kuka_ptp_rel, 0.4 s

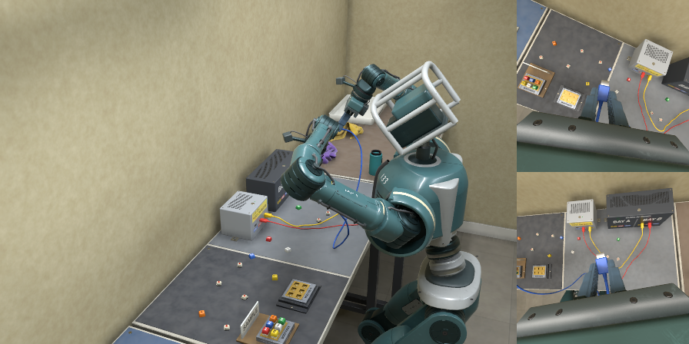R joints 137 65 -81 125 112 -101 55, 338 -237 389, 49 8 -87, 17 -99 0, 19. L joints 130 33 -92 119 100 -94 95, 391 97 322, 48 8 -88, 16 -99 0, 19. Torso joints 341. Base. Camera -120 1482 1066, 37 -82 -43, -92 -39 -3

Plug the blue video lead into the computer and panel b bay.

R: GRIP(0.0)
L: GRIP(0.0)
SET_base({forward -15.5, left -44.0, turn_left -2.68})
